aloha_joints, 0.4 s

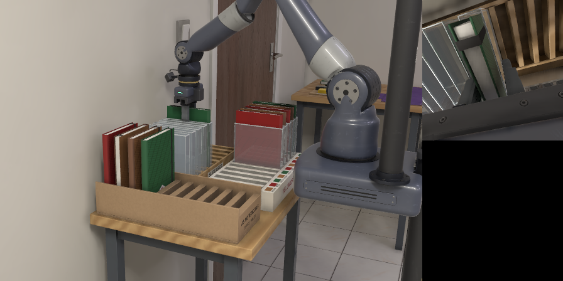R joints 9 48 76 0 56 -9, 569 -80 164, 0 0 -100, 0 -100 0, 31. Torso joints 541. Base. Camera -142 1338 564, 39 -88 -28, -91 -41 2
[0.156, 0.833, 1.320, 0.000, 0.986, -0.158, 0.28, 0.541, 0.000, 0.000, 0.000]

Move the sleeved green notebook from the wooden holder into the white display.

[0.155, 0.837, 1.322, 0.001, 0.978, -0.157, 0.19, 0.541, 0.000, 0.000, 0.000]
